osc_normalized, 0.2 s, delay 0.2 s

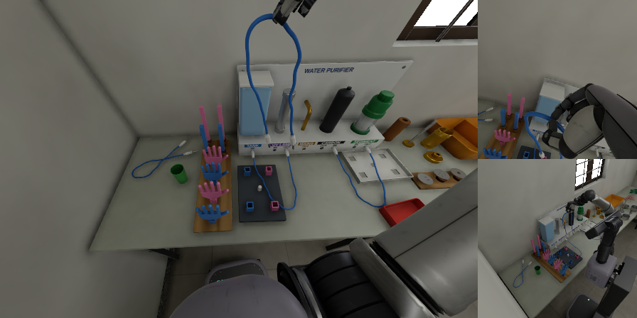R 393 -123 561, 21 45 -87, 91 -42 0, 0, tips 14 28 91, 16 42 92, 5 38 53, -9 36 47. Base. Head -11 53. Camera 123 -19 623, 59 -11 -80, -19 -98 0

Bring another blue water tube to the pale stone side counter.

[-0.005, 0.006, 0.005, 0.006, -0.003, 0.000, 0.99, 0.000, 0.000, 0.000, 0.000, 0.000, 0.000, 0.000, 0.000, 0.000, 0.000, 0.000, 0.000, -0.066, -0.133, -0.079, 0.000, 0.000]
